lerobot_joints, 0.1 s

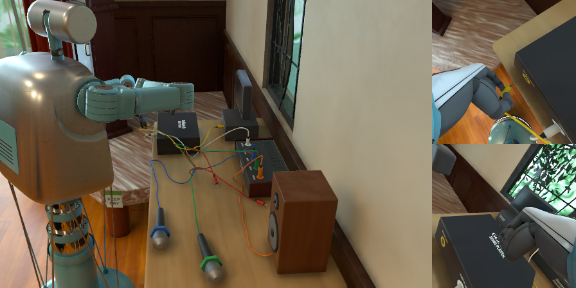R joints 88 6 -99 90 26 -84 108, 568 37 137, 30 8 -95, 94 -20 27, 0, tips 21 44 81, 17 48 124, 6 44 74. L joints 46 32 -42 88 50 -87 92, 521 177 29, -19 -63 -75, -52 -58 62, 0, tips 21 -35 106, 19 -56 107, 6 -45 62. Torso joints 303. Base. Camera -547 -1258 862, 65 61 -46, 68 -73 1
{"right_j1.pos": 87.5, "right_j2.pos": 5.9, "right_j3.pos": -99.2, "right_j4.pos": 90.4, "right_j5.pos": 26.1, "right_j6.pos": -84.3, "right_j7.pos": 108.0, "right_grip.pos": 0, "right_thumb_x.pos": 20.9, "right_thumb_y.pos": 44.4, "right_thumb_z.pos": 80.6, "right_index_x.pos": 17.4, "right_index_y.pos": 47.6, "right_index_z.pos": 124.5, "right_middle_x.pos": 6.0, "right_middle_y.pos": 43.7, "right_middle_z.pos": 74.3, "left_j1.pos": 46.4, "left_j2.pos": 32.0, "left_j3.pos": -41.9, "left_j4.pos": 88.3, "left_j5.pos": 49.7, "left_j6.pos": -87.4, "left_j7.pos": 92.2, "left_grip.pos": 0, "left_thumb_x.pos": 20.7, "left_thumb_y.pos": -35.3, "left_thumb_z.pos": 106.0, "left_index_x.pos": 18.7, "left_index_y.pos": -55.6, "left_index_z.pos": 107.4, "left_middle_x.pos": 6.3, "left_middle_y.pos": -45.5, "left_middle_z.pos": 62.1, "t1.pos": 302.9, "forward.pos": 0.0, "left.pos": 0.0, "turn_left.pos": 0.0}

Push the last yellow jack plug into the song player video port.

{"right_j1.pos": 83.9, "right_j2.pos": -1.1, "right_j3.pos": -98.9, "right_j4.pos": 80.5, "right_j5.pos": 24.4, "right_j6.pos": -82.2, "right_j7.pos": 107.5, "right_grip.pos": 0, "right_thumb_x.pos": 20.9, "right_thumb_y.pos": 44.4, "right_thumb_z.pos": 80.6, "right_index_x.pos": 17.4, "right_index_y.pos": 47.4, "right_index_z.pos": 124.6, "right_middle_x.pos": 6.1, "right_middle_y.pos": 44.1, "right_middle_z.pos": 74.5, "left_j1.pos": 46.3, "left_j2.pos": 32.1, "left_j3.pos": -41.9, "left_j4.pos": 88.5, "left_j5.pos": 49.6, "left_j6.pos": -87.4, "left_j7.pos": 92.2, "left_grip.pos": 0, "left_thumb_x.pos": 20.7, "left_thumb_y.pos": -54.2, "left_thumb_z.pos": 95.0, "left_index_x.pos": 22.6, "left_index_y.pos": -38.7, "left_index_z.pos": 95.4, "left_middle_x.pos": 6.3, "left_middle_y.pos": -45.5, "left_middle_z.pos": 62.9, "t1.pos": 303.3, "forward.pos": 0.0, "left.pos": -0.2, "turn_left.pos": 0.0}
